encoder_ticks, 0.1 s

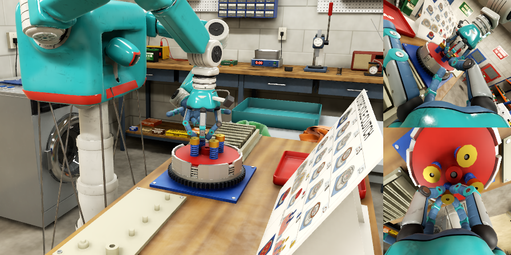R joints 104 48 -116 106 -77 53 55, 434 -184 957, 0 0 -100, -97 -23 0, 19, tips 0 -14 123, 15 0 123, 0 19 122, -17 0 123. L joints 84 25 -127 113 -55 -72 -39, 389 -44 978, 52 -85 1, 1 2 100, 12, tips 0 13 123, 96 0 109, 0 -13 123, -93 0 111. Torso joints 508. Base. Camera 657 -1074 1242, -26 92 -28, 96 28 2
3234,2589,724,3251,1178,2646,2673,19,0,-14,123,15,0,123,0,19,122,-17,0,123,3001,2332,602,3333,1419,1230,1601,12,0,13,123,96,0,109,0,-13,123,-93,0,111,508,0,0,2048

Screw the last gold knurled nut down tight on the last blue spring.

3264,2574,687,3254,1206,2616,2968,4,0,-1,116,-3,-1,113,-1,6,116,2,-1,112,3000,2332,601,3334,1418,1229,1601,12,0,12,123,96,0,109,0,-13,123,-96,0,108,509,0,0,2048
